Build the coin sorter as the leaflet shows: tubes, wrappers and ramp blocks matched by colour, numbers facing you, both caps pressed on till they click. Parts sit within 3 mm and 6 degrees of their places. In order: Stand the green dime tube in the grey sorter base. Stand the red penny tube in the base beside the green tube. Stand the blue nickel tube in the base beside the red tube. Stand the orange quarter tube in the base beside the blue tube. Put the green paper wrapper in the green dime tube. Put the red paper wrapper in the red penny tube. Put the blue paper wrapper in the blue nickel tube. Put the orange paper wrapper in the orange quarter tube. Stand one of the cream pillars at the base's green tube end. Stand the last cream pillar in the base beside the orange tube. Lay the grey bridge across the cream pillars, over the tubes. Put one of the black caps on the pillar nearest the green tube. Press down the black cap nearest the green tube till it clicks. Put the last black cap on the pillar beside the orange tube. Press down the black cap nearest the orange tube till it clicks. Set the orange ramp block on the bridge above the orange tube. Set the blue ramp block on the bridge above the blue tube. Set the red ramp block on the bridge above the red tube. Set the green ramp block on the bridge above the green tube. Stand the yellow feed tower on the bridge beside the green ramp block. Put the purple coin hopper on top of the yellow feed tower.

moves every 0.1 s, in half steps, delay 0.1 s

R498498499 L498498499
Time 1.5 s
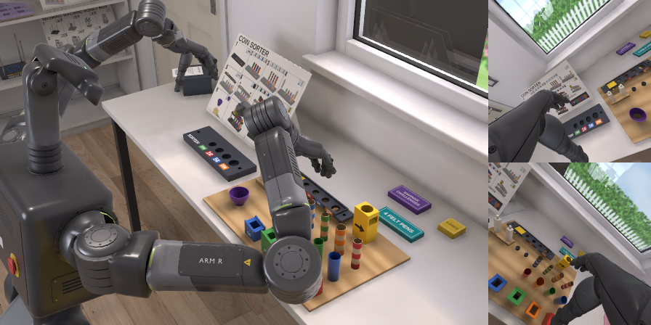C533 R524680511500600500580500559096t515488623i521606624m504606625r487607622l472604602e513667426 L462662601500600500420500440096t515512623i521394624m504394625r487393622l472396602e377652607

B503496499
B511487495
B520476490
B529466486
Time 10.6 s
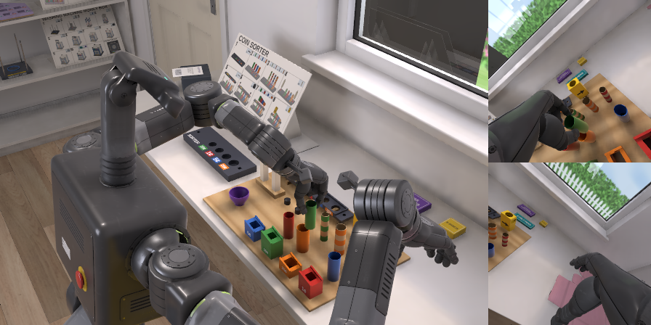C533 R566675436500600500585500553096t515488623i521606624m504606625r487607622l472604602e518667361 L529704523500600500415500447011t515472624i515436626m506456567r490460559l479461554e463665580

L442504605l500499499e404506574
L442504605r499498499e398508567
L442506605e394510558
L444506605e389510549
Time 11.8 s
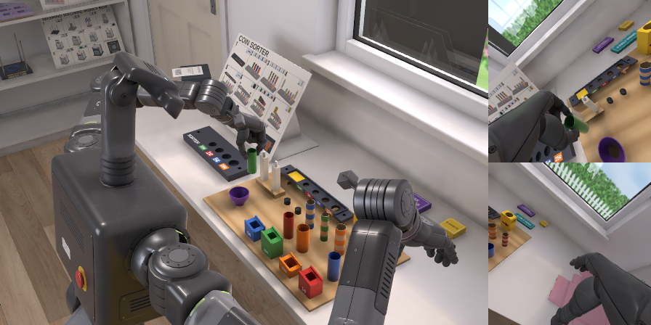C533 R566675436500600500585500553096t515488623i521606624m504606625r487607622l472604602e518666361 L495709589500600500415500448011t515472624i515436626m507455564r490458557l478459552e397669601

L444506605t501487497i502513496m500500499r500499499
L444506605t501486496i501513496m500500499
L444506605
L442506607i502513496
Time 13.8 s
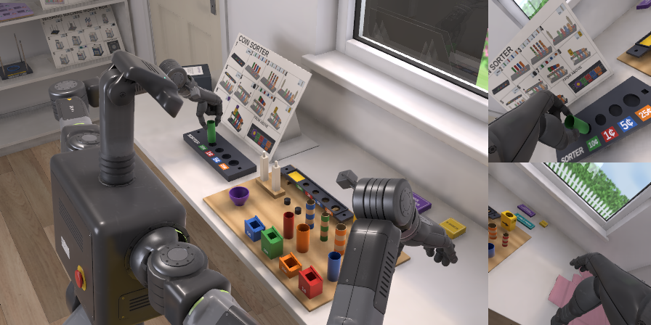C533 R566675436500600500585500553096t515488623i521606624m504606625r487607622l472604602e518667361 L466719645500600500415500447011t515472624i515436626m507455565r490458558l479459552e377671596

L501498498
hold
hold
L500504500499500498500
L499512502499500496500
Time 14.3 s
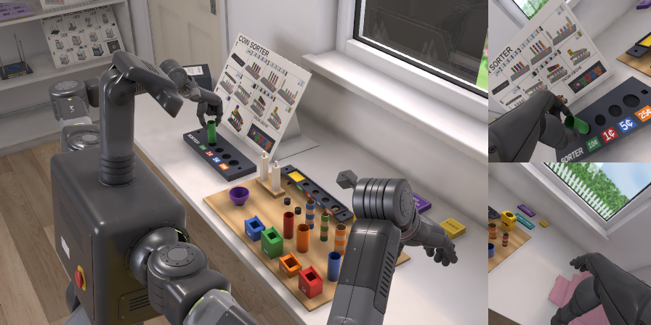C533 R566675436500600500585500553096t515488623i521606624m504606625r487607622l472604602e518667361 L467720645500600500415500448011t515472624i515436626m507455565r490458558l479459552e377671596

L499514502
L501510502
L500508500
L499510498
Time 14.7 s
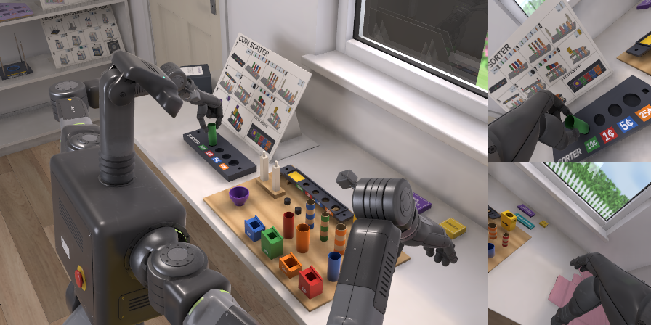C533 R566675436500600500585500553096t515488623i521606624m504606625r487607622l472604602e518667361 L467723645502600500415501447011t515472624i515436626m507455565r490458558l479459552e377671596

hold
hold
hold
L500508500t501495499i501505498
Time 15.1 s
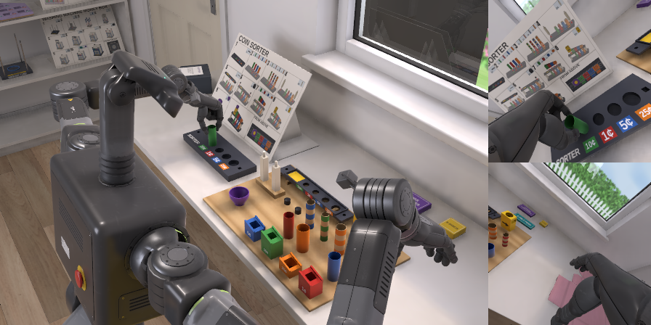C533 R566675436500600500585500553096t515488623i521606624m504606625r487607622l472604602e518667361 L467724645502600500415501447011t515472624i515436626m507455565r490458558l479459552e377671596

L500516500t500498500i500502500
L500512500t500501500i500499500
Lt500501500i500499500
Lt500502500i500498500
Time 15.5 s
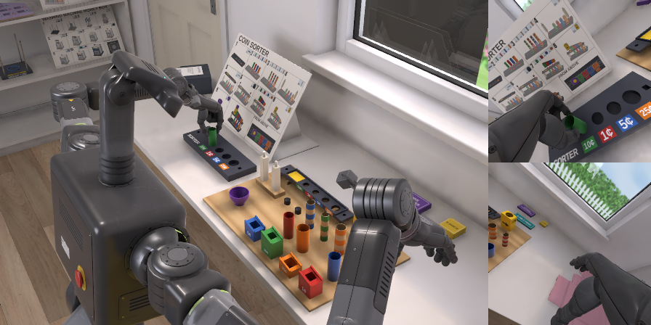C533 R566675436500600500585500553096t515488623i521606624m504606625r487607622l472604602e518667361 L467726645502600500415501447014t515474625i515435626m507455565r490458558l479459552e377672596

L499496498t500502500i500497500
L499480498t500505500i500493500m500500501r500500501l500500501
L499458498t500510500i500489500m500499503r500501504
L502430493t500508500m500501507r500501504l501503503
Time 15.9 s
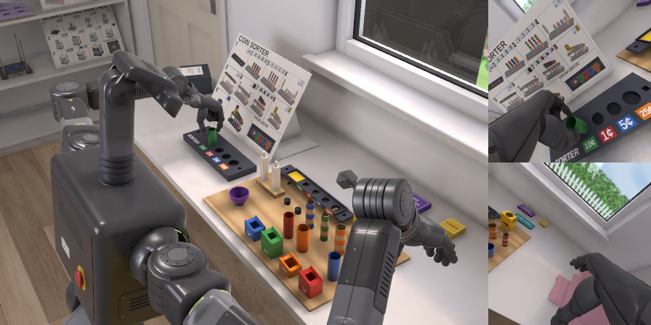C533 R566675436500600500585500553096t515488623i521606624m504606625r487607622l472604602e518667361 L467721645502600500415501447026t515481625i515426626m507455567r490459560l478459553e377671596

L509412481t500504500m500501507r500500504l500502505
L521412455r500499503
L533432431m500500502r500500502
L542456412m500500501r500500502l501500502e512490507
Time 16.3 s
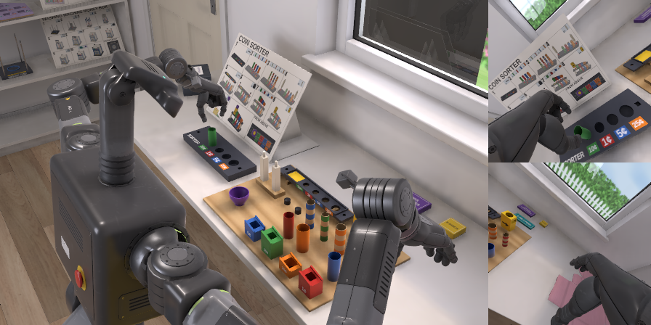C533 R566675436500600500585500553096t515488623i521606624m504606625r487607622l472604602e518667361 L472705634502600500415502447029t515483625i515423626m507456573r490459564l478461558e377670596

L548476404e519490507
L549492399i500501500r500501501
L549502399499500502500r500501501
L551508397
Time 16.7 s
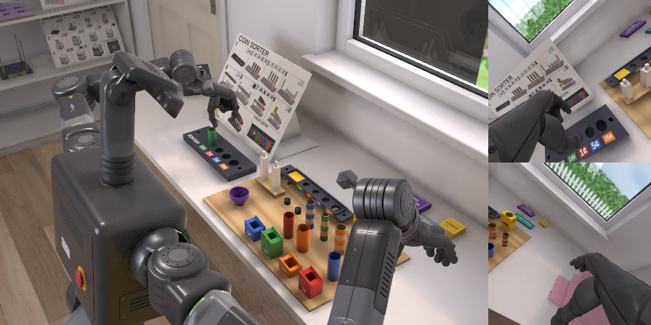C533 R566675436500600500585500553096t515488623i521606624m504606625r487607622l472604602e518667361 L482704613501600500415501447028t515483625i515423626m507456574r490460565l479461559e382668597

L549508399
L549508399
L549506399e564496514
L549506399e574496513
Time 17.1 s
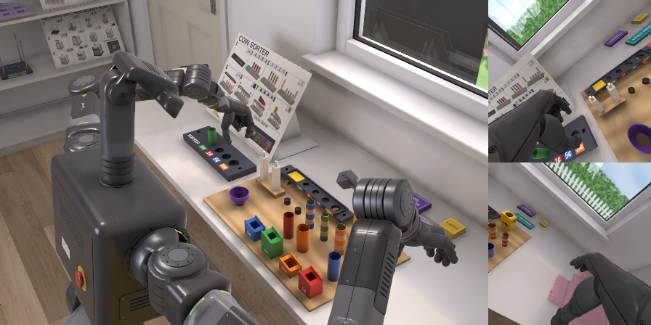C533 R566675436500600500585500553096t515488623i521606624m504606625r487607622l472604602e518667361 L491706595501600500415501447028t515483625i515423626m507456574r490460566l479461559e393669600

L549506399e583494508
L549508399
L547506400
L547508400
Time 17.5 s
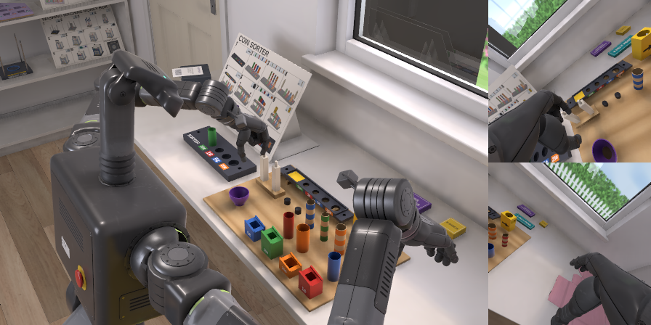C533 R566675436500600500585500553096t515488623i521606624m504606625r487607622l472604602e518666361 L501707574501600500415501447028t515483625i515423626m507456574r490460566l479461559e412668601

L548506402501500502500
L547508400e612494478
L547510400e610494470
L546512402e606500463
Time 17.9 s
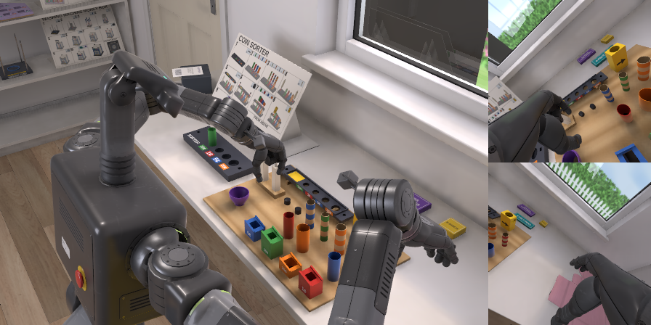C533 R566675436500600500585500553096t515488623i521606624m504606625r487607622l472604602e518667361 L512709553500600500415500447028t515483625i515423626m507456574r490460566l479461559e435668597

L544516409e598508457
L535524424e580512459
L525530441e559516465
L514530467e532516479
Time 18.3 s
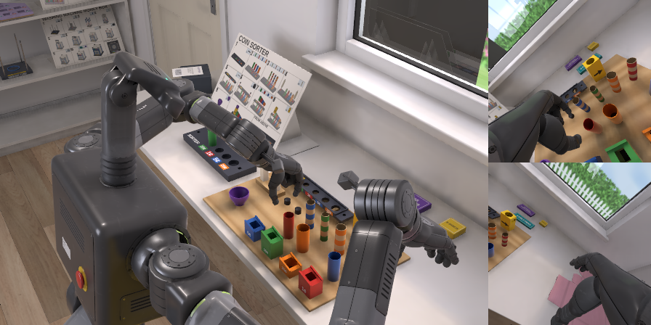C533 R566675436500600500585500552096t515488623i521606624m504606625r487607622l472604602e518667361 L520715537499600500415500447028t515483625i515423626m507456574r490460566l479461559e452670588

L505522486
L497514497
hold
L498498501
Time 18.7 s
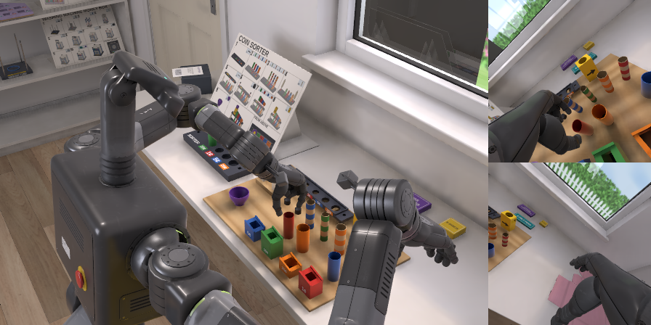C533 R566675436500600500585500553096t515488623i521606624m504606625r487607622l472604602e518667361 L520718535500600500415500447028t515483625i515423626m507456574r490460566l479461559e454672587

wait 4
L497498503
L495498504
hold
hold
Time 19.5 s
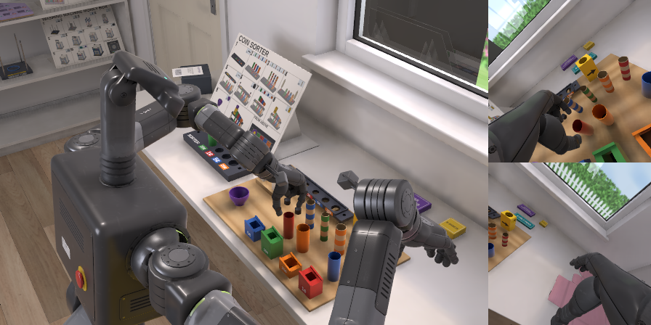C533 R566675436500600500585500553096t515488623i521606624m504606625r487607622l472604602e518667361 L520718535500600500415500447028t515483625i515423626m507456574r490460566l479461559e453672587

L498498501
hold
L498502501t500494500i500507500
L498512501
L498524501i500507500
L498532501t500495500i500508500
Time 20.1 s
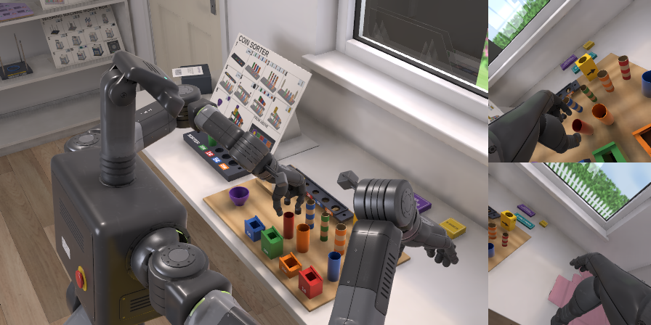C533 R566675436500600500585500553096t515488623i521606624m504606625r487607622l472604602e518667361 L520720535500600500415500447020t515478625i515429626m507456574r490460566l479461559e453674587

L498532501499502498500t500495500i500507500
L498526501t500495500i500508500
L496516501t500499499i500504499
Lt500494498i501508497
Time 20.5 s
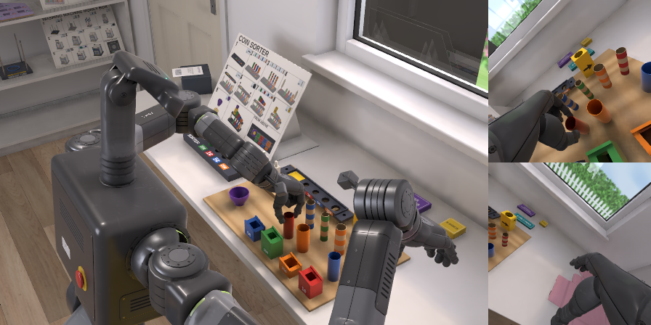C533 R566675436500600500585500553096t515488623i521606624m504606625r487607622l472604602e518667361 L521726535500600500415500448014t515475625i515436627m507456574r490460566l479461559e453677587

Lt501488497i502512496m500500497r500500497l500499498
L498500501t501486497i502513496l501500497
L497490503t501491498i501508498m500500497r500500497l501500497
L494472508t501493499i501506499m500500497r500500497l500500498
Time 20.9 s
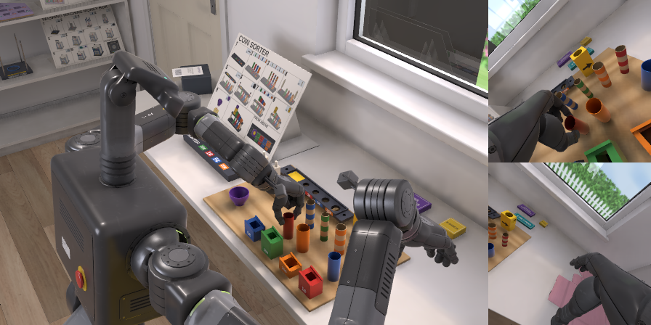C533 R566675436500600500585500553096t515488623i521606624m504606625r487607622l472604602e518667361 L520726535500600500415500448012t515474624i515438625m507456571r490460563l479461556e452677587

L485456529m500500497r500500497l500500498
L472452555i501507498m500500497r500500497l500499498e449468533
L458458580m500500497r500499498e422470542
L452468596e401480546
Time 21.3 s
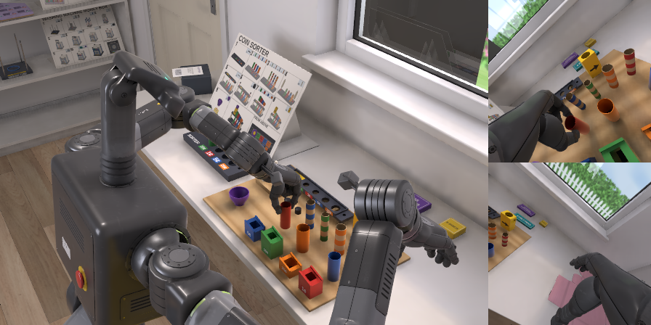C533 R566675436500600500585500553096t515488623i521606624m504606625r487607622l472604602e518667361 L517719543500600500415500448013t515474624i515437626m507456568r490460560l479460554e442672594

L449478601m500500498r499499499l500499499e394490537
L449484603e390492530
L447486604
L447490604i501507498r500499499
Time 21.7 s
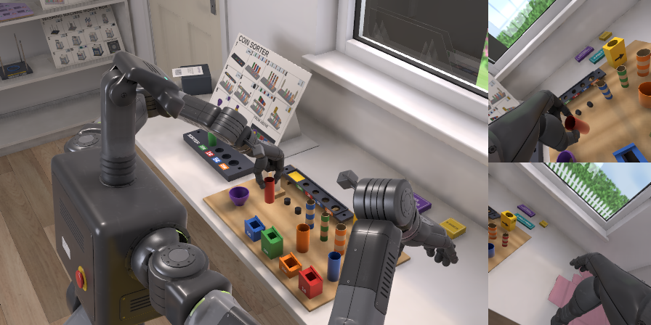C533 R566675436500600500585500553096t515488623i521606624m504606625r487607622l472604602e518667361 L507714564500600500415500448013t515475624i515438626m507456565r490459559l478459553e419670601

L449490601t500490498i501509498m500500499l500500499
L449490603t500492498i501507498r500499498l500499499
L447490604t501491498i502509498m500499498l500499499
L447490602t501493498i501508498m499500499
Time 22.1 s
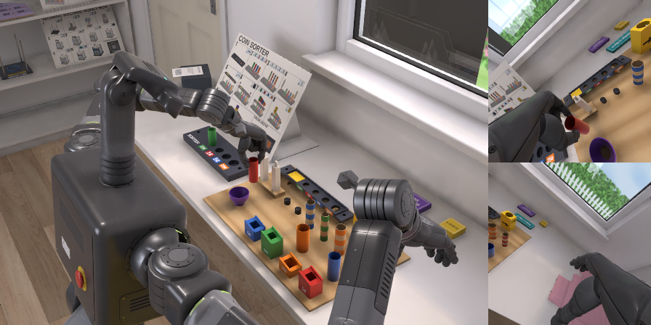C533 R566675436500600500585500553096t515488623i521606624m504606625r487607622l472604602e518667361 L496713585500600500415500448012t515474624i515437626m507456564r490458557l478459552e399670601

L448488605i501507498
L448490605t501492498i501508497
L449492603t501490498i501510497
L449492601t501488498i501511497m500499499
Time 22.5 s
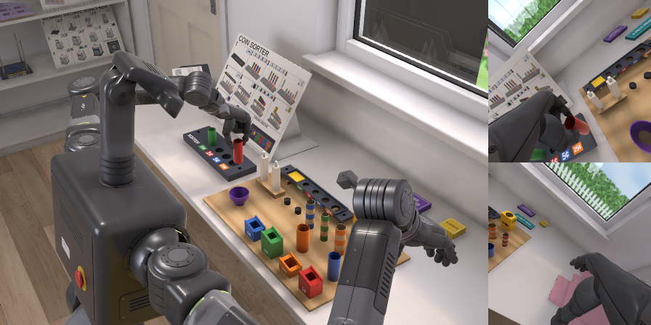C533 R566675436500600500585500553096t515488623i521606624m504606625r487607622l472604602e518667361 L486711607500600500415500448013t515474624i515438625m506456564r490458557l478458552e385670598

L450498599t501487497i502512496r500499499l500500499
L452506598t501486497i502514496
L457520586t501486496i502515495
L466534565
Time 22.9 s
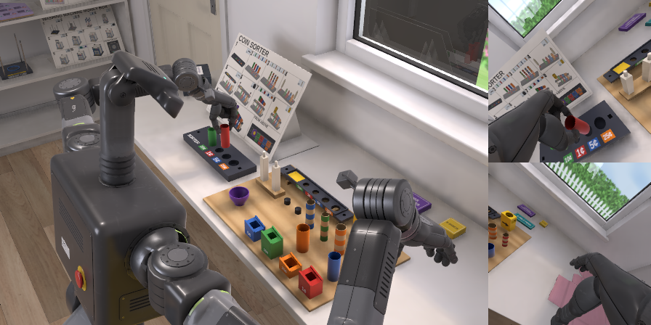C533 R566675436500600500585500553096t515488623i521606624m504606625r487607622l472604602e518667361 L476712628500600500415500448012t515474624i515438625m506455563r490457556l478458551e379670596

L479540537
L492534517
L499520502t501488497i502512496
L499508498t501492499i501508498
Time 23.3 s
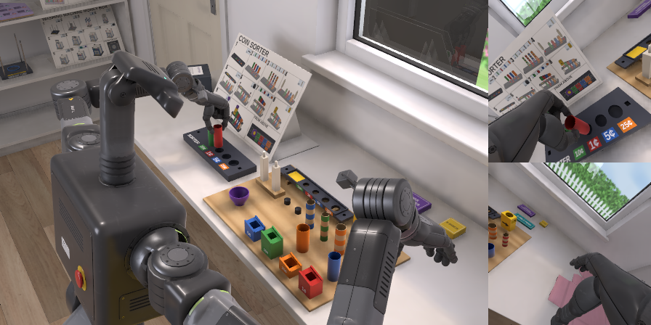C533 R566675436500600500585500553096t515488623i521606624m504606625r487607622l472604602e518667361 L472719636500600500415500448012t515474624i515438625m506455563r490457556l478458551e378671596

Lt501494499i501506499m500500501
Lr500501501l501500501
Li501507498m500501502l501501501
hold
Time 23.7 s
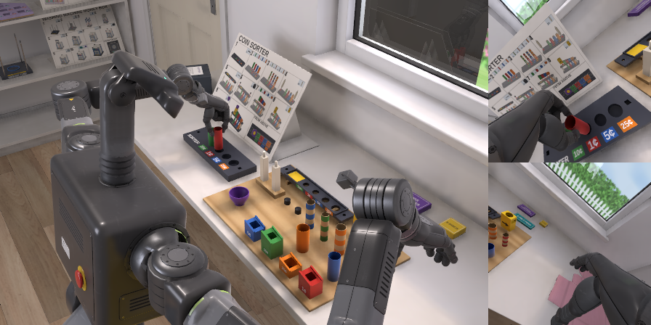C533 R566675436500600500585500553096t515488623i521606624m504606625r487607622l472604602e518667361 L472720635500600500415500448013t515474624i515437626m506455563r490457557l478458551e378671596

hold
L501496498
hold
L501498498
